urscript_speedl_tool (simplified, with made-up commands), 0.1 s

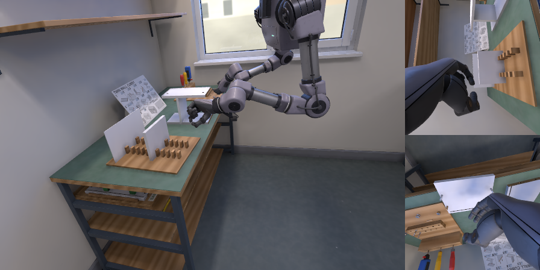R 64 469 1605, -54 18 82, -23 90 -36, 35, tips 15 22 124, 23 72 125, 5 71 125, -13 72 122, -33 72 110. L -97 392 854, -79 57 -22, 40 21 -89, 6, tips 16 -31 108, 22 -62 110, 5 -43 74, -11 -40 66, -27 -38 59. Base. Camera 1417, -5 47 88, 99 11 0

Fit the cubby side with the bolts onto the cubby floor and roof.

right: speedl(in_tool([0.061, 0.025, -0.061, 0.11, -0.50, -0.55]), a=5)
right: rq_move(162)
right: set_thumb([0.000, 0.000, 0.000])
right: set_index([0.000, 0.000, 0.000])
right: set_middle([0.000, 0.000, 0.000])
right: set_ring([0.000, 0.000, 0.000])
right: set_little([0.000, 0.000, 0.000])
left: speedl(in_tool([0.000, 0.000, 0.000, 0.00, 0.00, 0.00]), a=5)
left: rq_move(237)
left: set_thumb([0.000, 0.000, 0.000])
left: set_index([0.000, 0.000, 0.000])
left: set_middle([0.000, 0.000, 0.000])
left: set_ring([0.000, 0.000, 0.000])
left: set_little([0.000, 0.000, 0.000])
set_base([0.000, 0.000, 0.00])
